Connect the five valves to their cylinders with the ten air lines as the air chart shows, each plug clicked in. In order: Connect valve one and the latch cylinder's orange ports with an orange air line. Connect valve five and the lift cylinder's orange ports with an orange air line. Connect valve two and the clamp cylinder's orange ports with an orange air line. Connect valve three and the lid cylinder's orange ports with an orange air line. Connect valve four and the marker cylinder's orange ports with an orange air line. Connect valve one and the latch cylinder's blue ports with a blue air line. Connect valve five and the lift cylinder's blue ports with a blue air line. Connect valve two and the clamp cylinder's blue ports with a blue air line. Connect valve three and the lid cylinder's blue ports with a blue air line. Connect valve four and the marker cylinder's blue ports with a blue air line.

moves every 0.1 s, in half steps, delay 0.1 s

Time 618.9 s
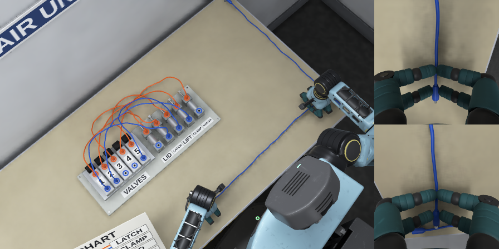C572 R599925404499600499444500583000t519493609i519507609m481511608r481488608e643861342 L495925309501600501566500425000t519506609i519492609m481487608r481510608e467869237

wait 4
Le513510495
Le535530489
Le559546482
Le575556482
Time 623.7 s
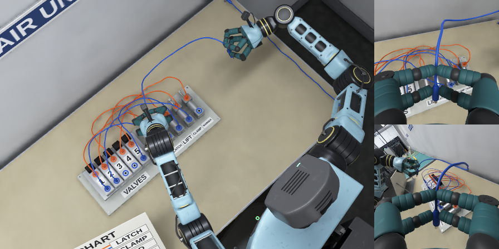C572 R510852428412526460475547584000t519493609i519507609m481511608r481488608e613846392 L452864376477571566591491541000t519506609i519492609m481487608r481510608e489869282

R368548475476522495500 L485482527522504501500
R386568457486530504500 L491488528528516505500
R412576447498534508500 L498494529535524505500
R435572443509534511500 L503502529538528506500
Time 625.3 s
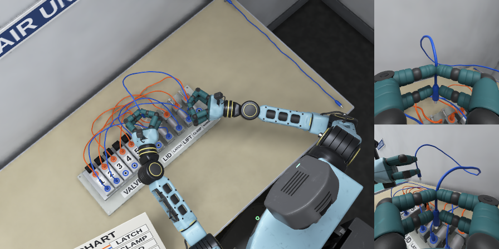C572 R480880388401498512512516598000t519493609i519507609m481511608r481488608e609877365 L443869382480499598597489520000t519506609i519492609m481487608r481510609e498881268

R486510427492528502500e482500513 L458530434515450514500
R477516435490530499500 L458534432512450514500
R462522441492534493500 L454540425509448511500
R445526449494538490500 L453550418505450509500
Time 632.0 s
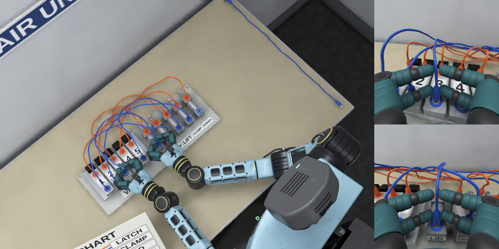C572 R450907370431517571572500570005t519489609i519511609m481513610r481488610e563883338 L421907343422517560561500579005t519510609i519489609m481487610r481512610e510887250

Rt500505500i500495500 Lt500495500i500505500
R502498499i500497500 Lt500495499i500506499
Rt500506495i500491493m500491494r500509494 L502498499t500497497i500506496m500505497r500495497
Rt500511490i500484485m500483488r500517488 Lt500491492i500514488m500514491r500486491
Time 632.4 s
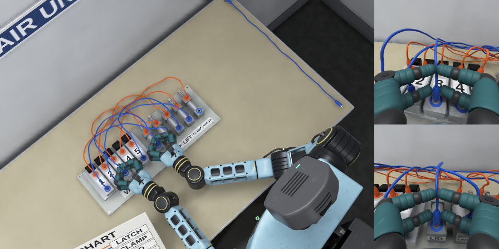C572 R450907370431518571572500570000t519493611i519509611m481514609r481487609e563883338 L421907343422517560561500579000t519507611i519492611m481486609r481513609e510887250

Rt500514486i500479479m500479482r500521482 Lt500487487i500520480m500520484r500480484
Rr500519483 Lt500486486i500521479m500520482r500480482
Rt500512489i500482482 Li500520480
Ri500482483m500481483 Lt500487489i500518482m500519483
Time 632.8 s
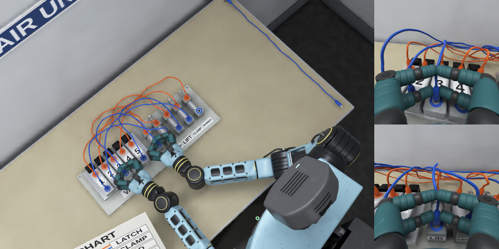C572 R450907370431518571572500570000t519495608i519506608m481511608r481490608e563883338 L421907343422517560561500579000t519506608i519494609m481489608r481510608e510887250

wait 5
R503500498 L502498496
L502500496e505500504
R503504498 L503504498
R502510499 L502508499
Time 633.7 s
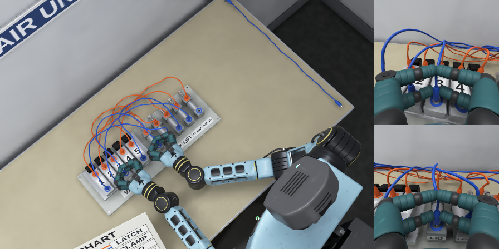C572 R450907369431517571572500570000t519495608i519506608m481511608r481490608e563883337 L421907343422517560561500579000t519506608i519494608m481489608r481510608e510887250

R502514499 L502512499
R500520500 L500518500
R500522500 L500520500
R498524501 L500524500
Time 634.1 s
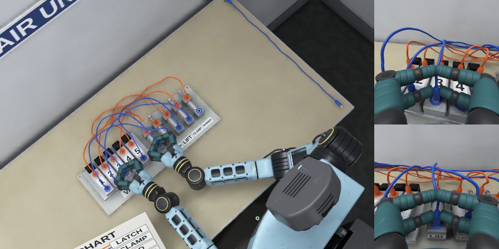C572 R451907369431517571572500570000t519495608i519506608m481511608r481490608e563883338 L421907343422517560561500579000t519506608i519494608m481489608r481510608e511887251

L499522498
hold
R501510502e501502509 L499510498
R501508502 L499506498
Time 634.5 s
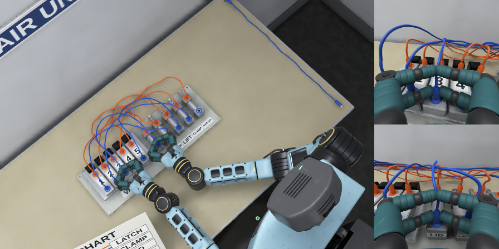C572 R451909369431517571572500570000t519495608i519506608m481511608r481490608e562883338 L421909343422517560561500579000t519506608i519494608m481489608r481510608e512887253

R501506502
hold
hold
hold
R501504502 L501502497
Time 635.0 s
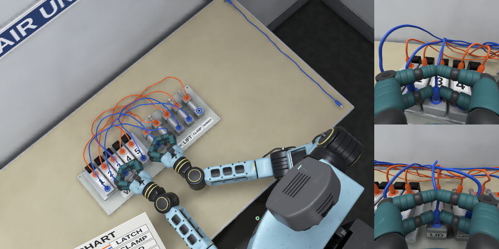C572 R451909369431517571572500570000t519495608i519506608m481511608r481490608e562883338 L421908343422517560561501579000t519506608i519494608m481489608r481510608e511888252

R501500502 L501500497
R503498501 L501498497
R503496501 L501496497
hold
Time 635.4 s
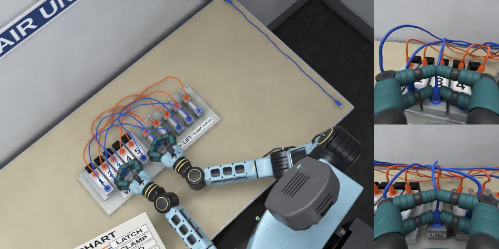C572 R451908369431518571572500570000t519495608i519506608m481511608r481490608e563883338 L421908343422518560561500579000t519506608i519494608m481489608r481510608e511888251

hold
hold
hold
R502498499t500510491i500484485m500483485r500517485 Lt500489490i500516484m500517485r500483485
Rt500503496i500493493m500490493r500509493 L502498499t500497495i500507492m500510492r500490492
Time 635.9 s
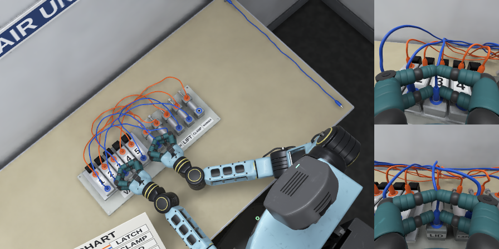C572 R451908369431517571572500570000t519495608i519506608m481511608r481490608e563883338 L421908343422518560561500579000t519506608i519494608m481489608r481510608e511888251

Rt500494500i500504499m500500499r500499499 Lt500505500i500496499m500500499r500500499
Rt500491501i500509501m500504501r500496501 Lt500508501i500491501m500496501r500504501
Rt500491502i500509502m500504501r500496501 Lt500509502i500491502r500504501
Rt500494502i500508502m500503501r500497501 Lt500506501i500492501r500504500
Rt500498501i500503501 Lt500502500i500495501r500502500
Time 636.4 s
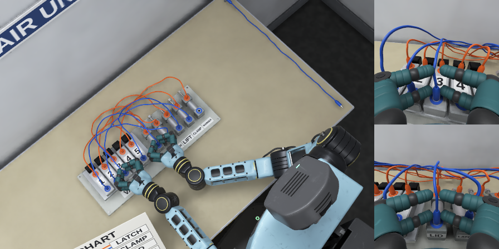C572 R451908369431517571572500570010t519487609i519512608m481514609r481486609e563883338 L421908343422517560561500579009t519513609i519488608m481486609r481513609e511888251

Rt500501500 Li500499500
Ri500499500m500499500r500501500 Lt500499500i500501500r500499500
L503498498
R507498496 L507496496
R511496491 L511496491i500501500
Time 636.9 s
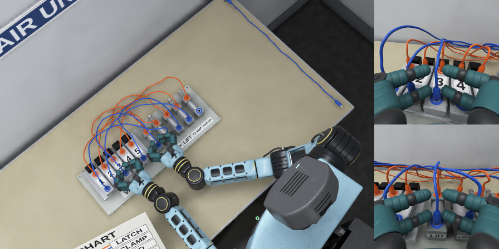C572 R451908369431517571572500570013t519485609i519515609m481514609r481486609e563883338 L421908343422517560561500579014t519515609i519485609m481485609r481515609e511888251

R520492482 L522492485
R532488472r500499500 L535488473
R544484463m500501500 L546482467
R551482464 L548480463
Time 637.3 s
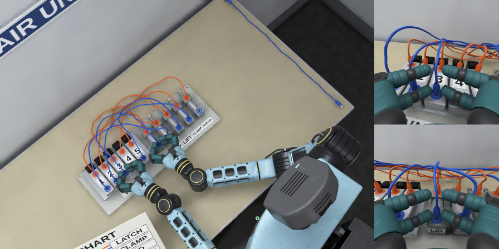C572 R453907367431518570572500570013t519486609i519515609m481514609r481486609e566884337 L423907341422518560561500579013t519515609i519485609m481485609r481514609e513888248

R551480473493500500500 L544468472503502505500
R552480486481500499500 L536448486509506511500
R560472512467500503500 L537428500509512520500e526498481
R576462540460498511500e588510516 L544414509508520530500e527498482
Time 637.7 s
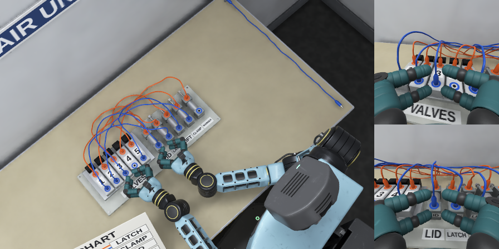C572 R461904362431521569571502570013t519486609i519515609m481515609r481485609e575887334 L431902336422515561562500579013t519515609i519485609m481485609r481514609e518888240

R589452567464494525500e609506541 L557426518502528536500
R594450584473488541500 L568456526492532539500
R584456581482480552500 L573488534486536540500
R563466570485472555500 L576510537482538538500
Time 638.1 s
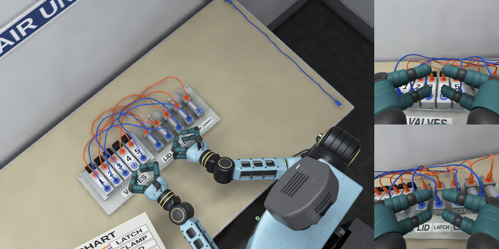C572 R474898370426527562567525570013t519486609i519515609m481515609r481485609e591888339 L439891339430501571571511570013t519515609i519486609m481485609r481514609e521888237

R546478552483462551500 L579516538481542536500
R535486537481454543500 L581514537485544534500
R536496530478448534500 L582506534487546533500
R542502529475442521500 L582500531489548529500
